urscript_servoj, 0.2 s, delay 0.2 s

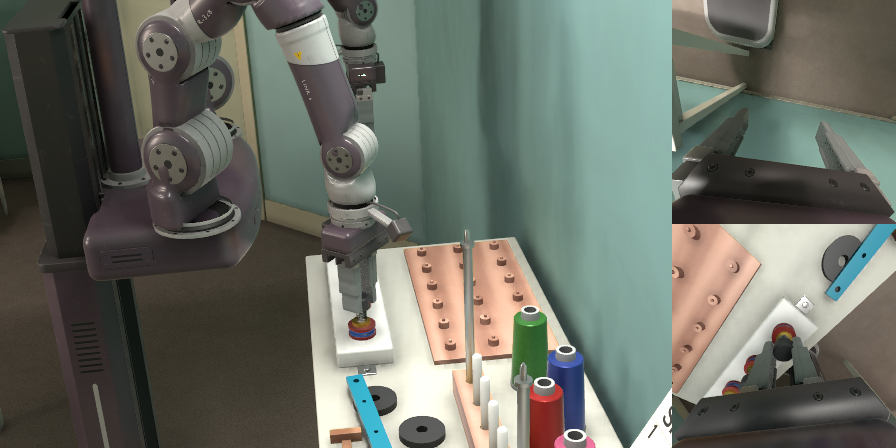R joints 27 4 34 124 0 19 -167, 284 -303 68, 0 0 -100, -65 -76 0, 25. L joints 23 7 26 111 0 36 -23, 357 314 121, 0 0 -100, 0 100 0, 94. Torso joints 669. Base. Camera 199 -1622 776, 4 91 -41, 99 -8 -7
servoj([0.4719, 0.0624, 0.5869, 2.1721, 0.0037, 0.3243, -2.9127]) # right
rq_move(187) # right
servoj([0.4001, 0.1232, 0.4623, 1.9346, -0.0009, 0.6211, -0.3990]) # left
rq_move(0) # left
set_torso([0.669])
set_base([0.000, 0.000, 0.0000])

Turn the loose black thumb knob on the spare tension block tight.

servoj([0.4717, 0.0639, 0.5846, 2.1702, 0.0048, 0.3287, -2.6103]) # right
rq_move(199) # right
set_base([0.000, 0.000, 0.0003])
